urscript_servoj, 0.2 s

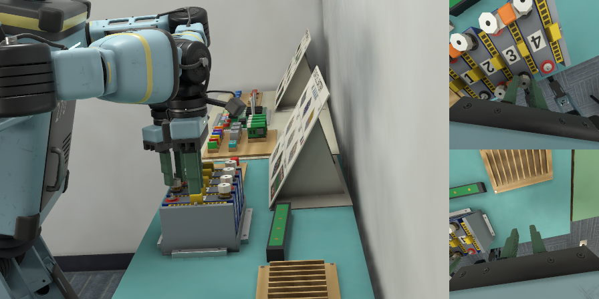R joints 124 70 -110 124 93 -85 -121, 376 -330 207, 0 -2 -100, -10 -99 2, 24. L joints 108 6 -104 111 -92 77 -121, 316 -40 133, 0 0 -100, -72 -69 0, 23. Torso joints 485. Base. Camera 440 -1474 572, -1 97 -26, 100 -1 -9
servoj([2.1668, 1.2158, -1.9208, 2.1704, 1.6300, -1.4878, -2.1066]) # right
rq_move(199) # right
servoj([1.8778, 0.1000, -1.8095, 1.9317, -1.6137, 1.3356, -2.1175]) # left
rq_move(201) # left
set_torso([0.485])
set_base([0.000, 0.000, 0.0000])

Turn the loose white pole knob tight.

servoj([2.1663, 1.2149, -1.9212, 2.1700, 1.6300, -1.4874, -2.1062]) # right
servoj([1.8789, 0.0999, -1.8082, 1.9317, -1.6116, 1.3368, -2.2138]) # left
rq_move(224) # left
